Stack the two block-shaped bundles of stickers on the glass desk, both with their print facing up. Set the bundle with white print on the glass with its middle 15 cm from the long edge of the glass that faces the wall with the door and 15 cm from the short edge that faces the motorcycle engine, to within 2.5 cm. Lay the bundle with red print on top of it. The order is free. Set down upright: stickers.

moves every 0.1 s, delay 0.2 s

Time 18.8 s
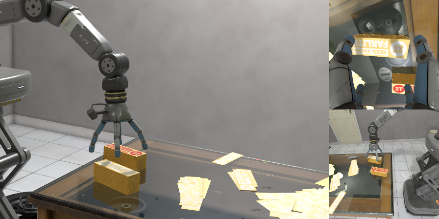C514 R474610593509599491495509599126t500427623i573500623m500573623r428500623e415518622

R502503551501498500500
R501503548501497500500
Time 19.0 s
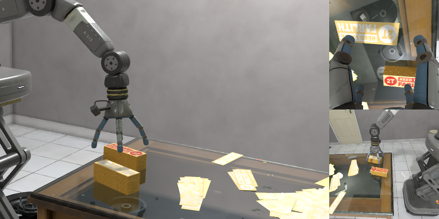C514 R474611604509599491493510599126t500427623i573500623m500573623r428500623e416514627

R501502541
R500502530
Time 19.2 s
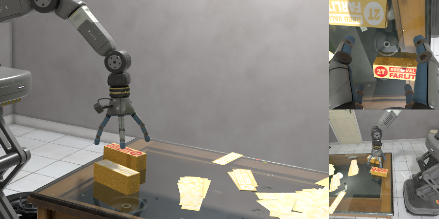C514 R475611615509599492491509599126t500427623i573500623m500573623r428500623e417512632

R499501519
R499499508
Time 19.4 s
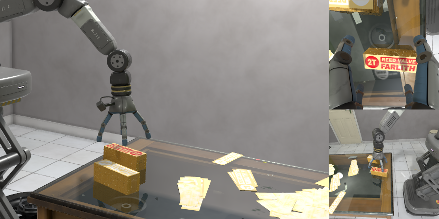C514 R475612624509599492490509599126t500427623i573500623m500573623r428500623e418511637

hold
R499499500
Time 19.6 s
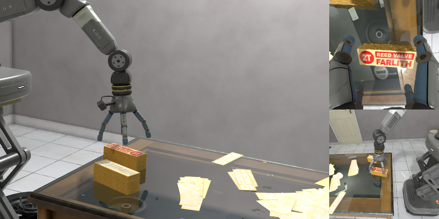C514 R475612627509599492490509599126t500427623i573500623m500573623r428500623e419511640

R499499500500499500500
hold
hold
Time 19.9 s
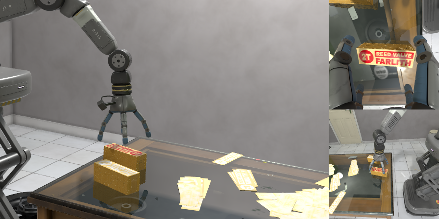C514 R475612627509599492490509599126t500427623i573500623m500573623r428500623e419511640

R499507498t500508500i490500500m500490500r510500500
R500516498500501499500t500513500i488500500m500487500r513500500
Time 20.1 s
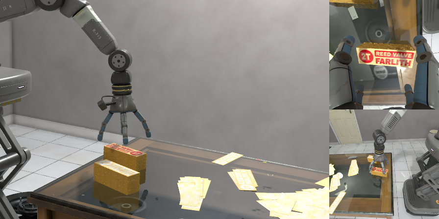C514 R475612627509599492489509599126t500427623i573500623m500573623r428500623e419511640

R501524498t500512500i489500500m500488500r512500500
R500528498500501500500t500509500i490500500m500489500r511500500
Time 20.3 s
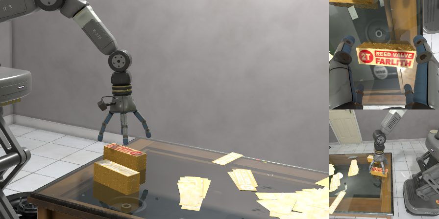C514 R475614627509599492489509599126t500429623i571500624m500571623r430500623e419512640

R499525498t500506500i489500500m500488500r512500500
R499520499t500505500i489500500m500488500r512500500
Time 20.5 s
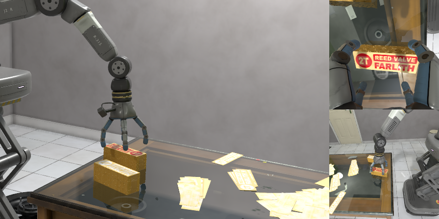C514 R476619627509599492490509599109t500439623i562500624m500561623r439500623e420516640

R499510500t500505500i489500500m500488500r512500500
Rt500506500i489500500m500488500r512500500
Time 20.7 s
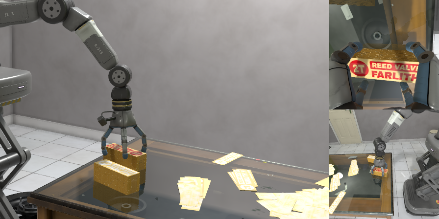C514 R476625626509599492490509599099t500443623i556500624m500555623r445500623e422521639

R499499500t500508500i489500500m500488500r512500500
Rt500509500i489500500m500488500r512500500
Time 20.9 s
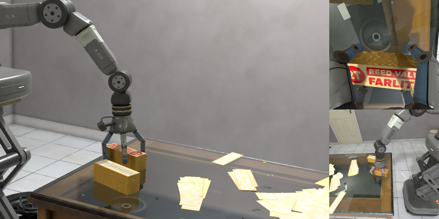C514 R476628626509599492491509599089t500446623i550500624m500548623r452500623e422524639

Rt500509500i488500500m500488500r508500500
Rt500509500i500500499m500502500r498500500
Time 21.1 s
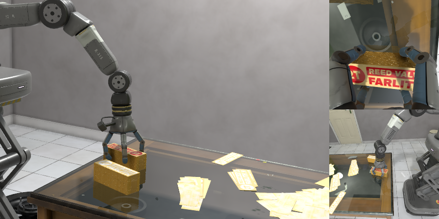C514 R476628626509599492491509599078t500450623i544500624m500541623r459500623e422524639

Rt500512500
Rt500503499i492500498m500491498r509500498
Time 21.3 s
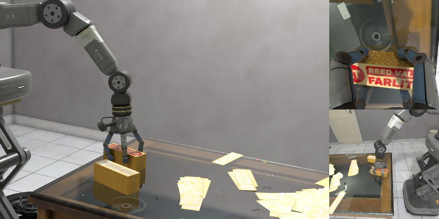C514 R476628627509599492490509599068t500456623i540500624m500537624r463500624e422524639

Rt500509498i478500495m500476493r524500493
Rt500516495i469500490m500464486r535501486
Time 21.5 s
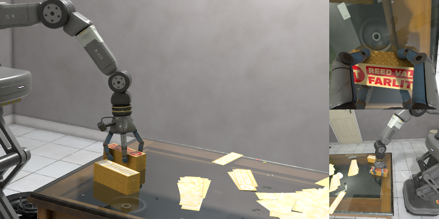C514 R476628626509599492491509599067t500459624i541500623m500539624r461500624e422524639

Rt500520494i469500489m500466486r533501486
Rr532501487
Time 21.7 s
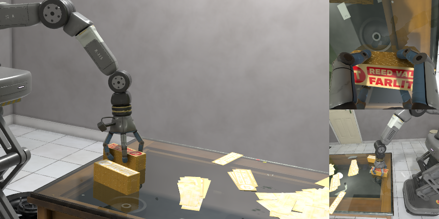C514 R476628626509599492491509599064t500460623i539500623m500537623r464500623e422524639

R498497499i469501489r531501487
R499489500t500518495i469501489m499469488r531501488
R499481500i469501489m499469488r531502488
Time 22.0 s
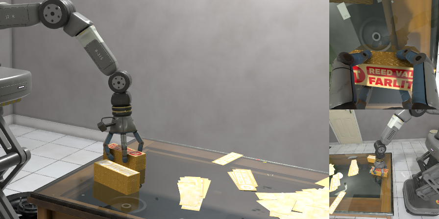C514 R476628626509599492491509599062t500461623i538500623m500536623r465500623e422524639

R499477500i469501489m499469488r531502488
R499478500i469501489m499468487r531502487
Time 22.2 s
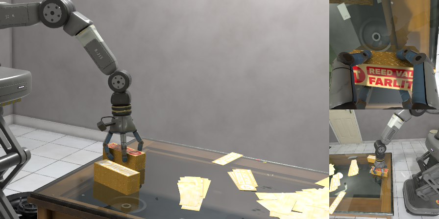C514 R476627626509599492491509599062t500461623i538500623m500536623r465500623e422523639

R499486500i469502489m499468487r531502487
Ri469502489m499468488r531502488
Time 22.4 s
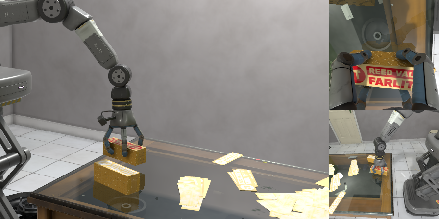C514 R476622626509599492491509599062t500461623i538500623m500536623r465500623e421519639

Ri469502489m499469488r531502488
R499498499i469502489m499469488r531503488
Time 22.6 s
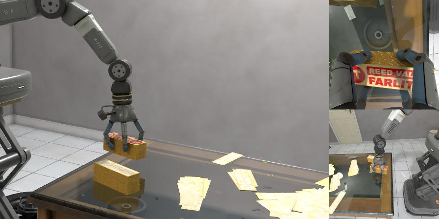C514 R476619627509599492491509599062t500461623i538500623m500536623r465500623e420517640

R499497498i469502489m499469488r531503488
R498494491i469502489m499469488r531503488
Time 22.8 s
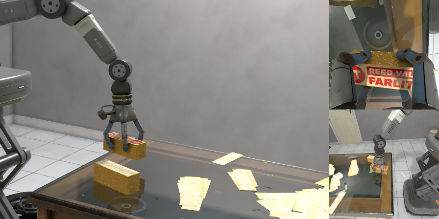C514 R476619627509599492491509599062t500461623i538500623m500536623r465500623e420517640

R498491483i469503489m498468488r531503488
R497486471500501500500i469503489m498468488r531503488
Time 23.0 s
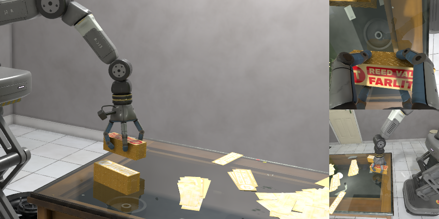C514 R476619626509599492491509599062t500461623i538500623m500536623r465500623e420517639

R496482460500502500500i469503489m498469488r531503488
R496480454500502500500i469503489m498469488r531504488
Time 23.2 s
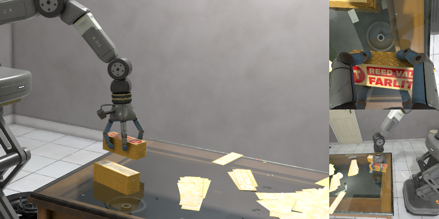C514 R476617621509599492491509599062t500461623i538500623m500536623r465500623e420516638

R496479452500502500500i469503489m498468488r531504488
R496479451499502500500i469503489m498468487r531504487
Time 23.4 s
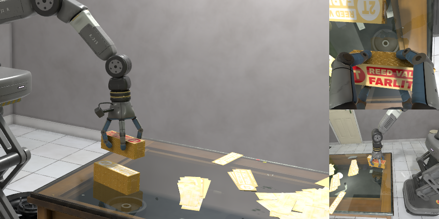C514 R475614612509599492492509599062t500461623i538500623m500536623r465500623e418515633

R496481453499502500500i469504488m498468487r531504487
R496490459500502500500i469504488m498469487r531504487
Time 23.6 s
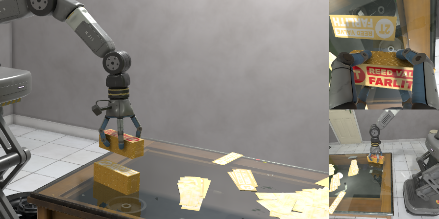C514 R474609602509599492494509599062t500461623i538500623m500536623r465500623e417514628

R496501468500502500500i469504489m498469488r531504488
R497512479i469504489m498469488r531504488
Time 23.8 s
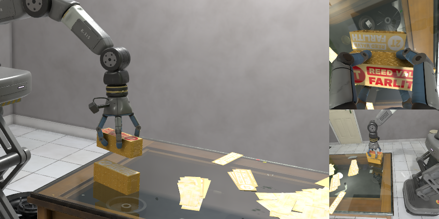C514 R474606592508599491495509599062t500461623i538500623m500536623r465500623e415515623

R498519489i469504489m498469488r531504488
R499517496i469504489m498469487r531504487
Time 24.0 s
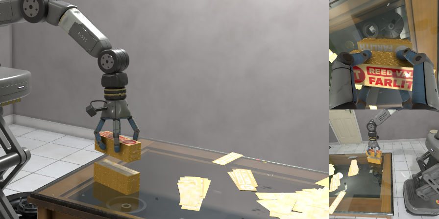C514 R473608586508599491497509600062t500461623i538500623m500536623r465500623e415519620

R499511499i469504489m498469487r531505487
R499504500i470504488m498469487r531505487
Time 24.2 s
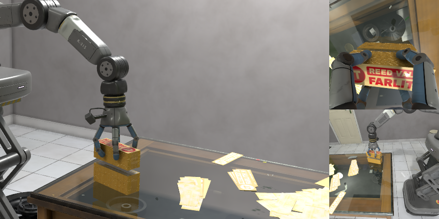C514 R473613584508599491496509600062t500461623i538500623m500536623r465500623e415523618

Ri470504489m498469488r531505488
Ri470504489m497469488r531505488
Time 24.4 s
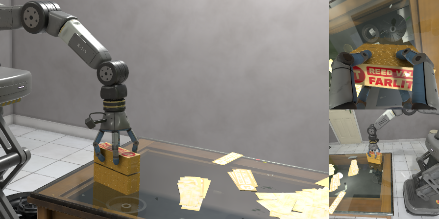C514 R473615584508599491496509600062t500461623i538500623m500536623r465500623e415526618

Rt500517495i470504489m497469487r531505487
R499499500t500513497i477503493m498476492r524502492
Rt500505499i492501498m499491498r509501498
R498499500t500499500i501500500m500501500r499500500
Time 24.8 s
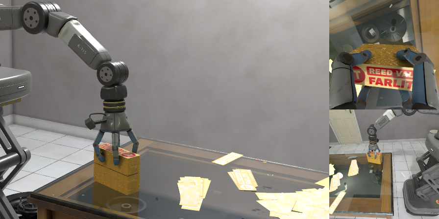C514 R473615584508599491497509600062t500461623i538500623m500536623r465500623e415526618

Rt500497500i503500500m500503500r497500500
Rt500495500i504500500m500504500r496500500
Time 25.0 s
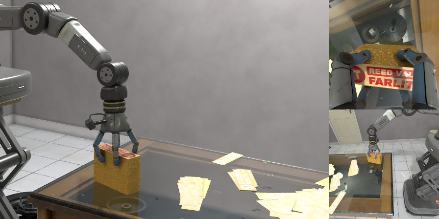C514 R473615584508599491497509600063t500460623i539500623m500537623r464500623e415526618

R499498500t500483500i517500500m500519500r480500500
R499497500t500468499i532500499m500535498r464500498
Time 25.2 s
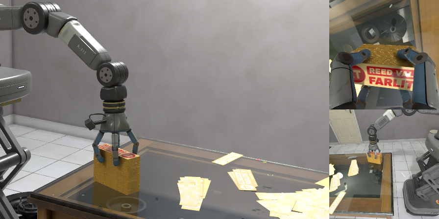C514 R473615584508599491497509600067t500458623i541500623m500539623r462500623e415526618

R499491500t500475500i529500500m500531499r470500500
R499482500t500487500r480500499
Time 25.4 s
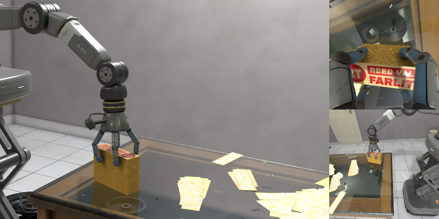C514 R473615584508599491497509600085t500449623i549500623m500547624r453500624e415526618

R498469500t500495500
R497460501i501500500m500501500
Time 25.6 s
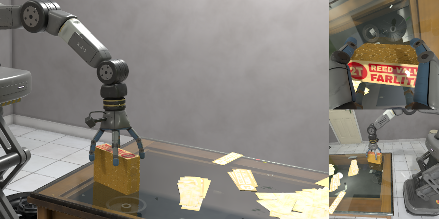C514 R473613584508599491497509600126t500429623i570500623m500570623r431500623e415525618

R492455504t500499500
R486455508i499500500r501500500
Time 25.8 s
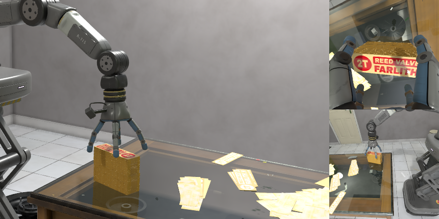C514 R473605584508599491497509599126t500427623i574500623m500573623r427500623e414521618

R477461512
R472470515
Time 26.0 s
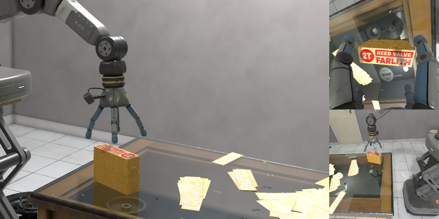C514 R471596585508599491497509599126t500427623i573500623m500573623r426500623e412513619

R475480513
R482488509
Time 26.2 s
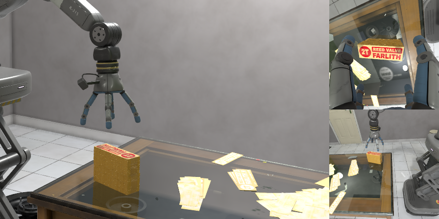C514 R466588588509599491497510599126t500427623i572500623m500573623r428500623e408503621

R491494504
hold
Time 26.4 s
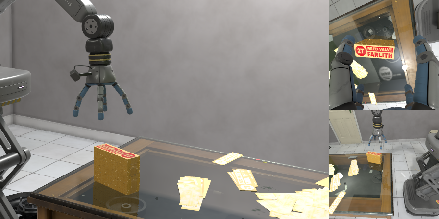C514 R461585590509599491497510599126t500427623i572500623m500573623r428500623e404496624

hold
hold
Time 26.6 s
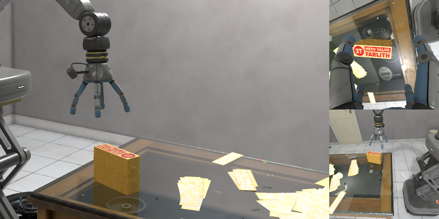C514 R460584591508599491497509599126t500427623i572500623m500573623r428500623e403493625

hold
hold
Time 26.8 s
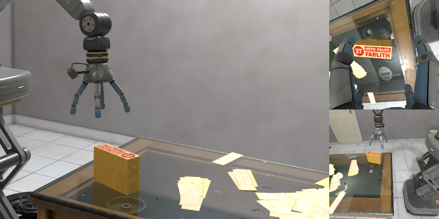C514 R460584591508599491497509600126t500427623i572500623m500573623r428500623e403493624

hold
hold
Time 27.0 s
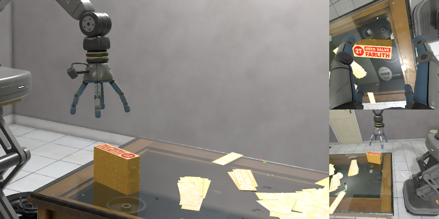C514 R460584591508599491497509600126t500427623i572500623m500573623r428500623e403494624

hold
hold
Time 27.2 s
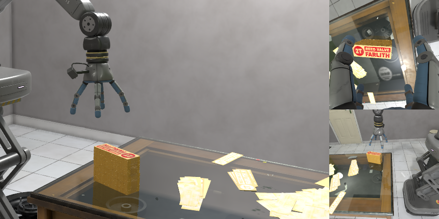C514 R460584591508599491497509600126t500427623i572500623m500573623r428500623e403494624

hold
hold
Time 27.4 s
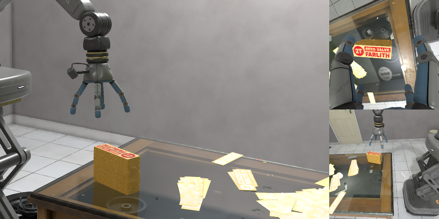C514 R460584591508599491497509600126t500427623i572500623m500573623r428500623e403494624

done
